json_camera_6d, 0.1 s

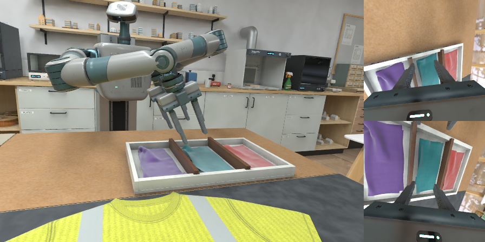R 41 46 748, 36 87 34, 89 -43 17, 63. L -13 1 909, 36 87 34, 88 -44 18, 66. Base. Camera 343, 6 -97 -23
{"right": {"position": [0.041, 0.046, 0.748], "rotation": [-0.297, -0.242, 0.924, 0.886, -0.432, 0.172], "gripper": 0.063}, "left": {"position": [-0.013, 0.001, 0.909], "rotation": [-0.298, -0.233, 0.926, 0.883, -0.436, 0.175], "gripper": 0.066}, "base": [0.000, 0.000, 0.000]}

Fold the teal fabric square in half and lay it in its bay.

{"right": {"position": [0.026, -0.002, 0.783], "rotation": [-0.305, -0.244, 0.921, 0.929, -0.289, 0.231], "gripper": 0.080}, "left": {"position": [-0.028, -0.047, 0.944], "rotation": [-0.307, -0.241, 0.921, 0.929, -0.287, 0.235], "gripper": 0.080}, "base": [0.000, 0.000, 0.000]}
